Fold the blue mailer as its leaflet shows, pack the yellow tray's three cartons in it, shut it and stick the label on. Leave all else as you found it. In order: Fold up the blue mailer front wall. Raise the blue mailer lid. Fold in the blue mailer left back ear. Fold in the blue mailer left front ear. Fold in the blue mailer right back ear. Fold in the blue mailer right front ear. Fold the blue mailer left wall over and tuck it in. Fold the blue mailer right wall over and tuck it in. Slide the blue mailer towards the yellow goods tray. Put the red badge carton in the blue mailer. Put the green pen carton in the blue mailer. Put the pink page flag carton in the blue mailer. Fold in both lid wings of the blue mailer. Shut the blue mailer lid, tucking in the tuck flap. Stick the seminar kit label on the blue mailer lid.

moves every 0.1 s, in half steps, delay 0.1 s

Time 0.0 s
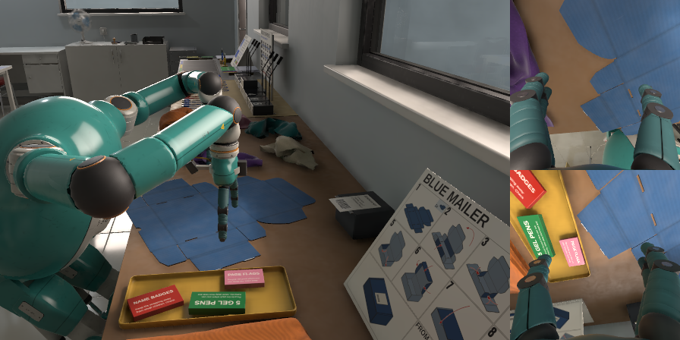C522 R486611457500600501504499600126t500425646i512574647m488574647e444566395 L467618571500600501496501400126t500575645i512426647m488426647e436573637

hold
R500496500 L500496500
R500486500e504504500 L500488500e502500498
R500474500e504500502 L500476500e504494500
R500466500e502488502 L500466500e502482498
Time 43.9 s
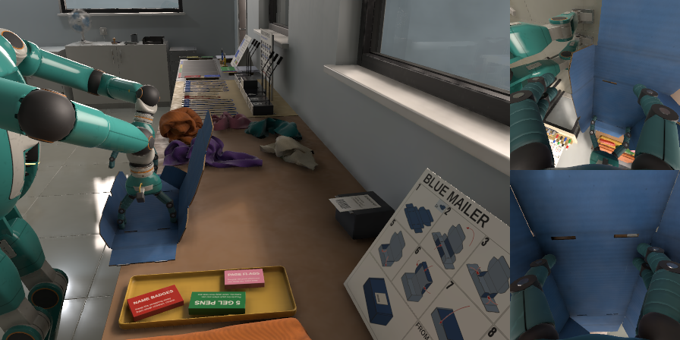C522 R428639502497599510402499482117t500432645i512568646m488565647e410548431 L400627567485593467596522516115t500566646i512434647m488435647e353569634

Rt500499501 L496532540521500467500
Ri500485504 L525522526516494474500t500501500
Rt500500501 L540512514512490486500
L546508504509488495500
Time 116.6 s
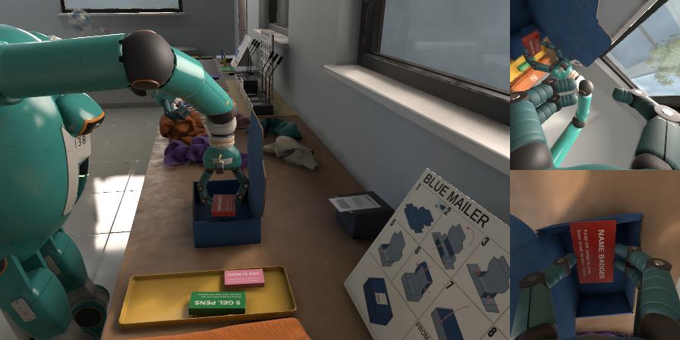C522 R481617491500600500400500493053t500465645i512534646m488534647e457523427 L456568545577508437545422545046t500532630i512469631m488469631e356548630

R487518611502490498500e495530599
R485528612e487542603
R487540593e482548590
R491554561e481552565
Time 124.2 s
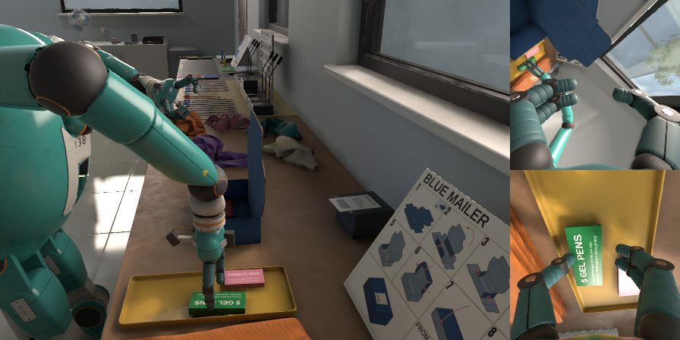C522 R481635424500600500500500600059t500461646i512538647m488538647e442524386 L456567545577508437545422545046t500532630i512469631m488469631e356548630

R500502508
R500502508
R499502506
R501500504
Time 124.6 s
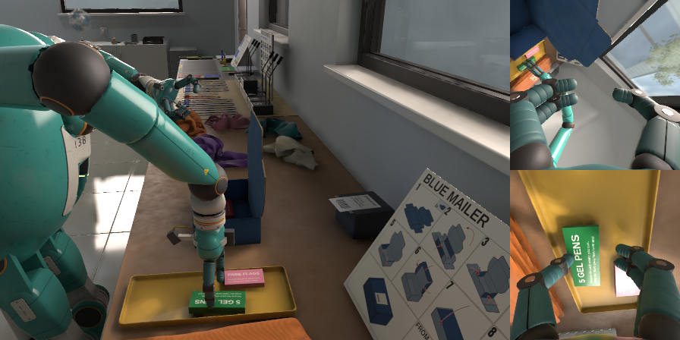C522 R481635425500600500500500600060t500460645i512538647m488538647e443524387 L456567545577508437545422545046t500532630i512469631m488469631e356548630

hold
hold
R501498494
R501496487
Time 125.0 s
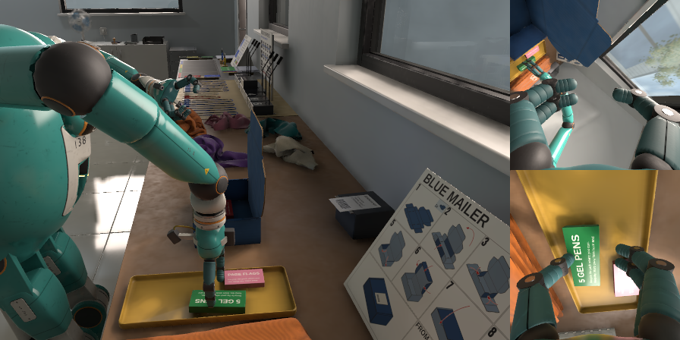C522 R481634425500600500500500600060t500461646i512538647m488538647e443524387 L456568545577508437545422545046t500532630i512469631m488469631e356548630

R503498483t500501500
R502502481
R501506487
R501508496500502500500
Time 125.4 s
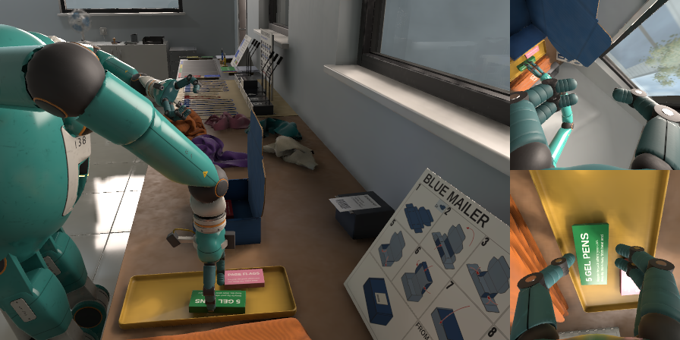C522 R481635422500600500500500600059t500461646i512538647m488538647e442524385 L456567545577508437545422545046t500532630i512469631m488469631e356548630

R500508500t500499500
R500508500
R500510500
R500510500
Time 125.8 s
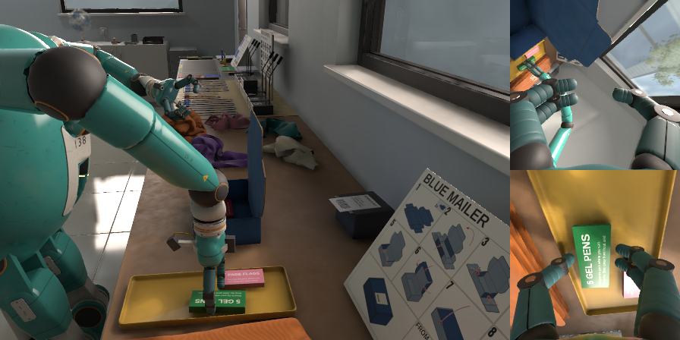C522 R481636422500600500501500600060t500461646i512538647m488538647e442525385 L456567545577508437545422545046t500532630i512469631m488469631e356548630

hold
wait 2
Rt500505500i500495500m500495500
hold
Rt500505500i500495500m500495500
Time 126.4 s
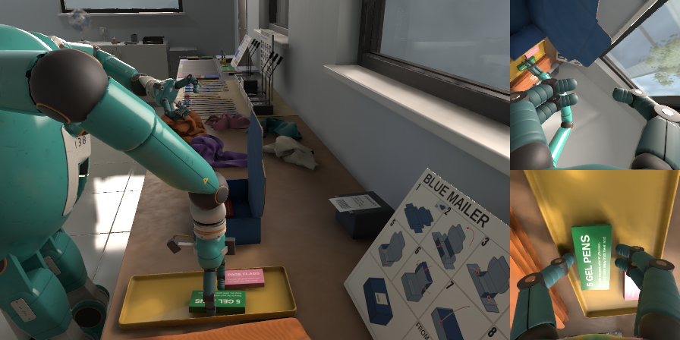C522 R481637422500600500501500600056t500463646i512536647m488536647e442526385 L456567545577508437545422545046t500532630i512469631m488469631e356548630

Rt500505500i500495500m500495500
Rt500505500i500495500m500495500
Rt500505500i500495500m500495500
Rt500503499i500498499m500498499
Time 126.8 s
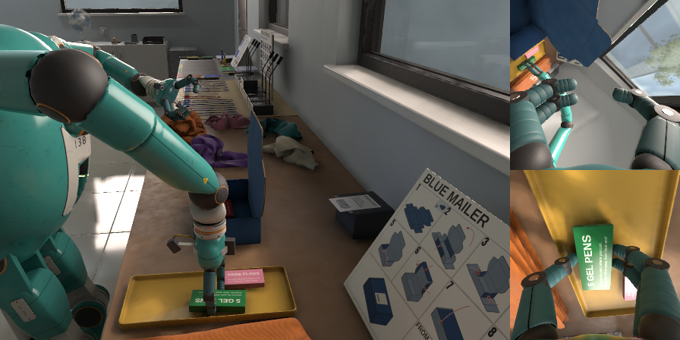C522 R481637422500600500501500600047t500467646i512531647m488531647e442526385 L456567545577508437545422545046t500532630i512469631m488469631e356548630

Rt500508498i500495499m500495499
Rt500513497i500491498m500491498
Rt500514497i500490498m500490498
R502484502500490500500i500489498m500489498
R505452505500474502500i500488498
R511438512500454500500t500513497e491464496
R517448521500438500500i500489498e502474508
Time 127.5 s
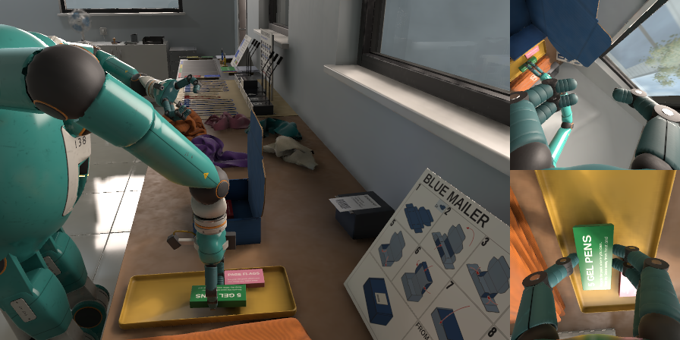C522 R482631422500600500487500599045t500469645i512531647m488531647e441521384 L457567545577508437544422545046t500532630i512469631m488469631e356548630

R521462530500432502500e509488514
R521470541500432502500e512494520
R516472556500438500500e518494529
R508476576500444500500e525496542
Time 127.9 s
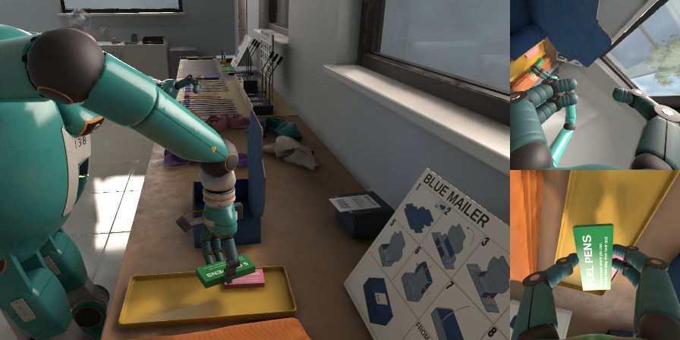C522 R486623429500600500445500584045t500469645i512531647m488531647e443520387 L456568545577508437545422545046t500532630i512469631m488469631e356548630

R502480596500448500500e530498555
R502480606500450500500e532498563
R497486611500450500500e532504571
R490494608500452500500e530508571
